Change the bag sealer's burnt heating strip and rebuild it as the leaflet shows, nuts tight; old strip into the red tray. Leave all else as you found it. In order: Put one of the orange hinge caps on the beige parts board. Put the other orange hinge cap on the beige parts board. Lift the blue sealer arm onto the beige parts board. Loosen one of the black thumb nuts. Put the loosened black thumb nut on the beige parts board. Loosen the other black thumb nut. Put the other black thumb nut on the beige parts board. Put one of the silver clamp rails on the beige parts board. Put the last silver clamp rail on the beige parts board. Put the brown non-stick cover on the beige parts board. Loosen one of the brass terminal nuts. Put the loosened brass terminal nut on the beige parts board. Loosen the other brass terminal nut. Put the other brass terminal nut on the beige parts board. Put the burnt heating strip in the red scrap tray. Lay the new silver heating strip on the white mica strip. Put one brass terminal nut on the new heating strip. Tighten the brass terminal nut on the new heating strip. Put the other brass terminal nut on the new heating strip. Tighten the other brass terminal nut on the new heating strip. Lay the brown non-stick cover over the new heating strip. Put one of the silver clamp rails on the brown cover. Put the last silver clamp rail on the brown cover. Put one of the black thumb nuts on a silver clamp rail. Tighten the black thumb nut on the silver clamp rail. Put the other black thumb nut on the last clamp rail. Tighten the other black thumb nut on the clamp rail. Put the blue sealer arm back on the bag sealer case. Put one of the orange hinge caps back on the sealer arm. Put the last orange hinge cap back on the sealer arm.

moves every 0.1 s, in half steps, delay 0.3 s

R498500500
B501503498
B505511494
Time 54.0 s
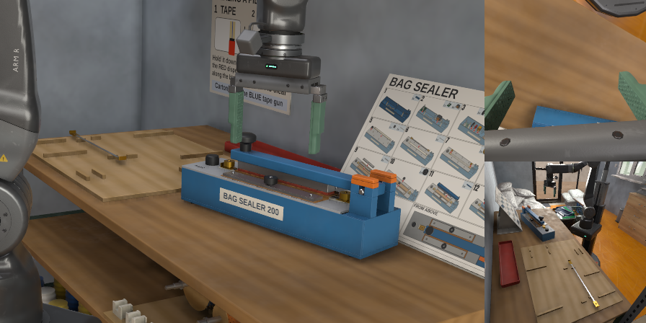C514 R509562532500600500410500543110e420480532

R497498503 B509521488
B514531482
B518540476
B522548472
B524553469
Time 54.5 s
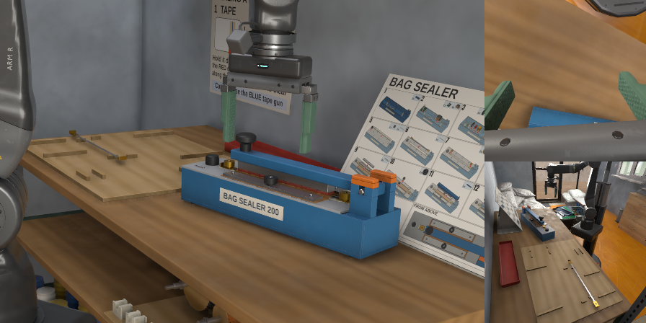C514 R505562534500600500411500545110e416480535

B526556467
B527558466
B527558466
B525555467
B523551469
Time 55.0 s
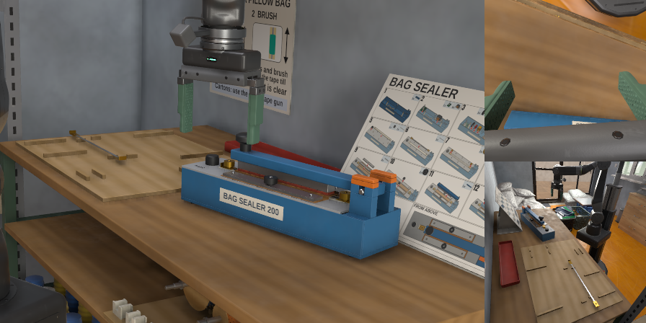C514 R487562547500600500417500555110e400480556

B521545473
B517537478
B513529483
B508519489
B504509495
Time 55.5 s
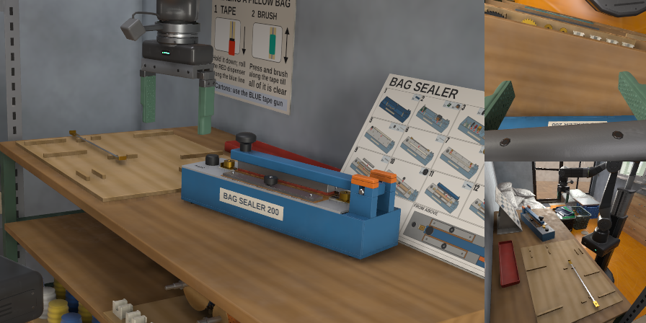C514 R471562561500600500424500565110e385480582

hold
hold
hold
hold
R515490502
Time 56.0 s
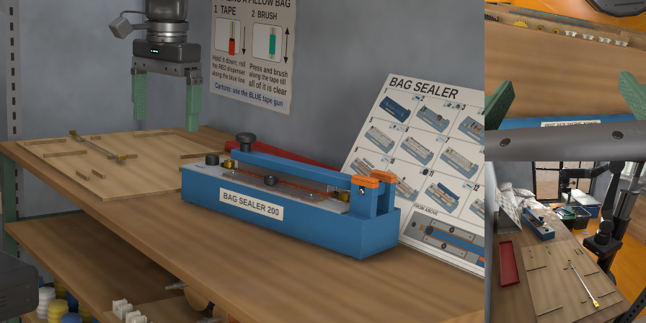C514 R467562565500600500426500567110e381480590

R536480503
R561484505
R582492506500502500460
R595500507500502500460
R597504509500502500460
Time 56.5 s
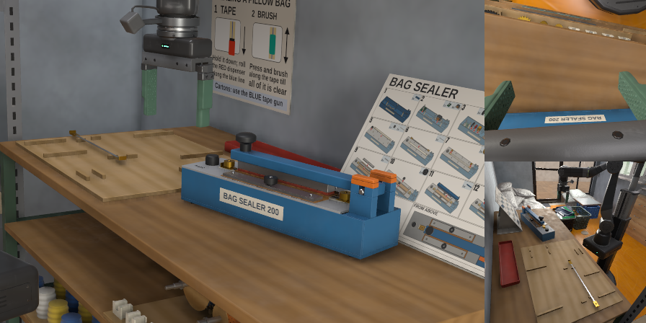C514 R473560565500600500426500567110e385481589

R597506509
R597508509500502498460
R597510507
R597512507
R595516507
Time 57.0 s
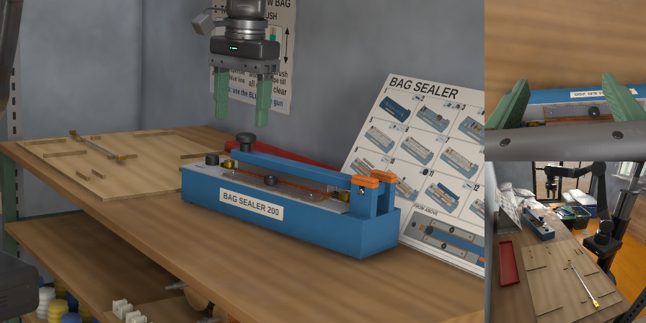C514 R500561567499600500427499568065e409487589

R595518507500502498500
R595518507
R593522508
R588526507501502498500
R580528505
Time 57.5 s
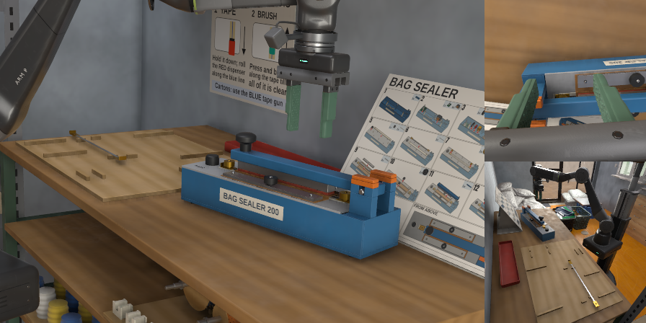C514 R527565569499600500428500569058e435502589

R554528503
R529524501
R510510500
hold
R498498500
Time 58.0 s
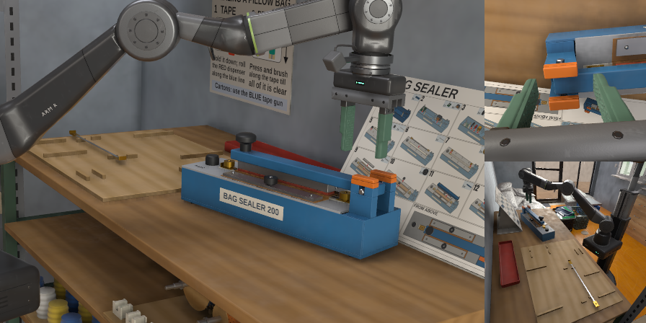C514 R548573570500600500428500570058e457526589

hold
R496502501
R496516499
R497528497
R497534497
R495534497
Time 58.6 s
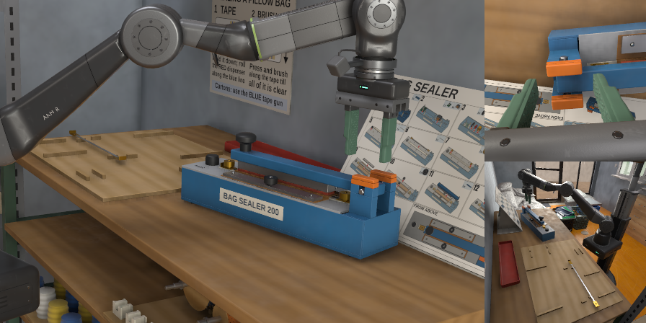C514 R549574570500600500428500570058e459529589

R496526499
R498518499
R498510500
hold
hold
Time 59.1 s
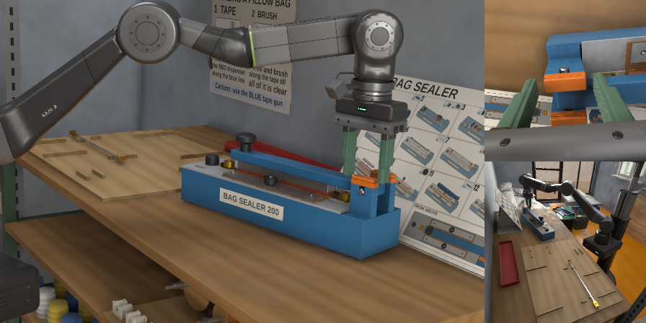C514 R549583570500600500428500570058e458527588

R496496499500500500460
R496498499500500500460
R496498499500500500460
R498498500500500500460
R498498500500500500490
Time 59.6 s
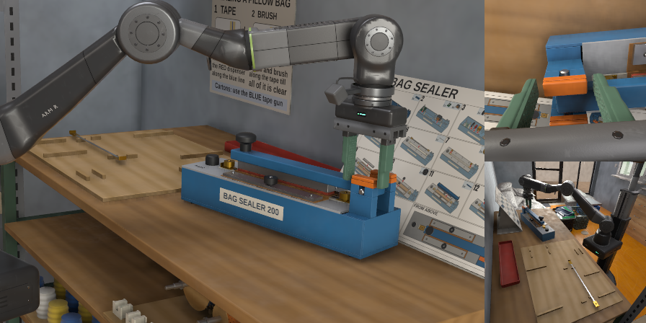C514 R549584570500600500428500570056e458527589

R498498500500500500490
R498498500500500500490
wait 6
R498486500
R498474500
R496464501
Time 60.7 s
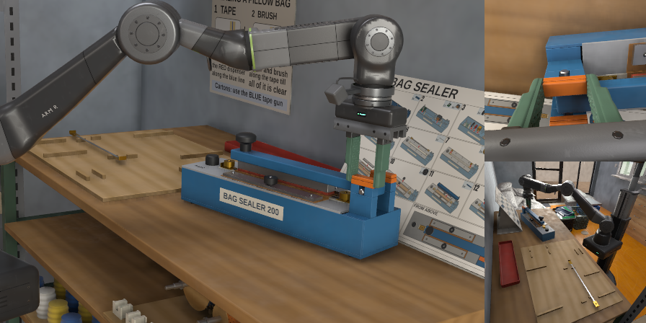C514 R549585570500600500428500570043e458527589

R494472501
R493470504
R485466514500502500500
R468464537
R451466562500502500500
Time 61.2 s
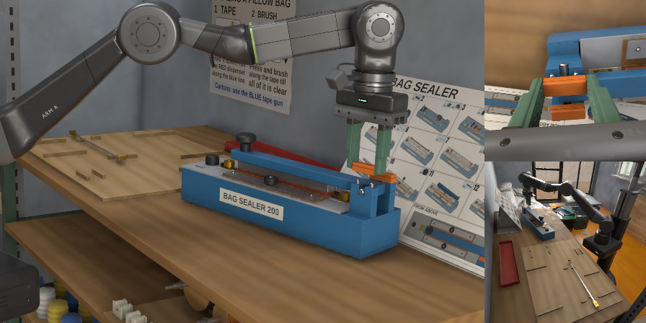C514 R549578570500600500428500570043e458528589

R441472577500504500500
R435480580500504500500
R432486583500504500500
R432490583500504500500
R434494582500504500500
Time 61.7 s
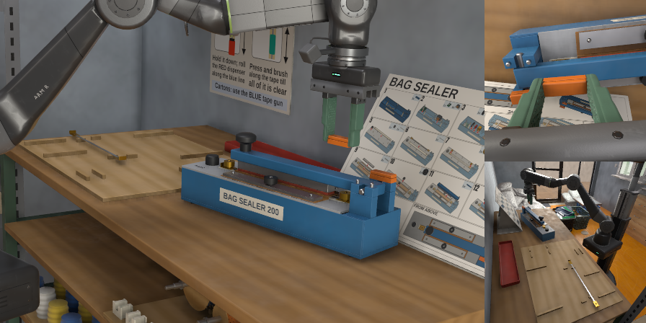C514 R538570585500600500430500572043e448514595

R434496582500504500500
R433498585500504502500
R433500585500504502500
R434504582502504500500
R432504583502504500500
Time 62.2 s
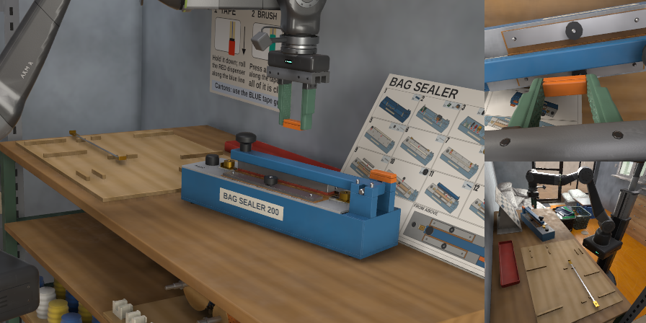C514 R520569608500600499433501574043e430499604

R432506583500504500500
R435508584500504500500
R435510584500504502500
R432510583500504502500
R434512582502504500500
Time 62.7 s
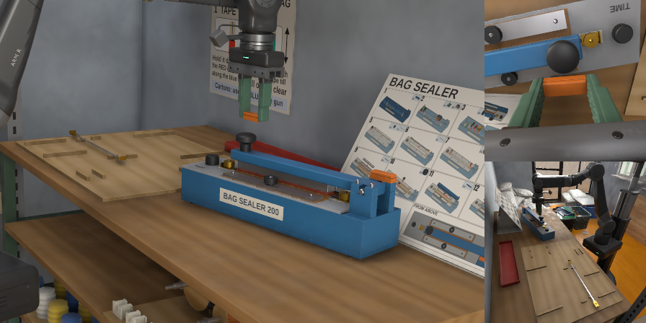C514 R502571632500600499436501577043e415492610

R434514582502504500500
R434518581500504500500
R435518580500504500500
R435520580502504501500
R435524580502504501500
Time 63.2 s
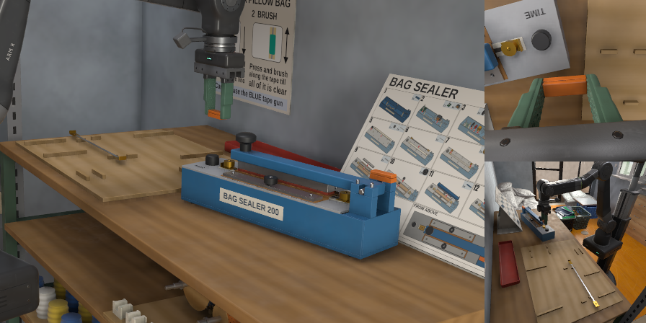C514 R484575655500600499439501580043e405489616

R435528580500504500500
R437530580500504500500
R439536577
R440542575502504500500
R442546572
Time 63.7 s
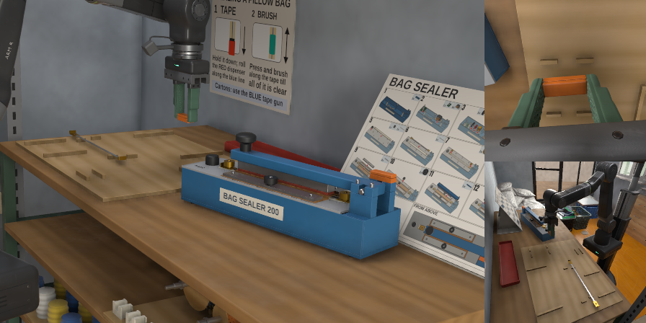C514 R468581676500600499442501582043e399490624

R445552567502502501500
R451564562502504501500
R459572551
R473566532
R487554514
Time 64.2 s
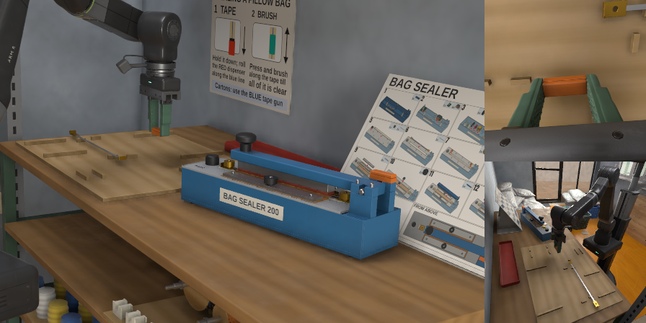C514 R451596699500600499445500584043e396494636

R495538503
R498526499
R500512498
R500502498500500500510
R500498498500500500508
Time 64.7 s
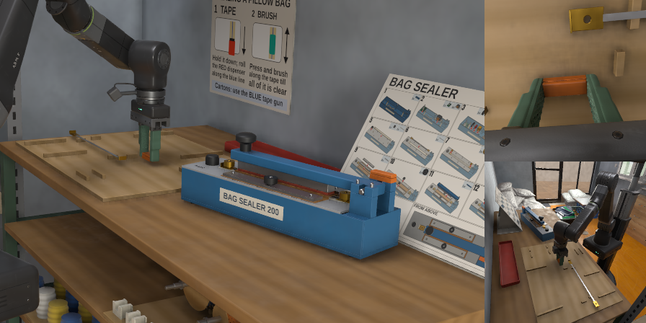C514 R446611705500600500446500584043e397500646

hold
hold
hold
hold
hold
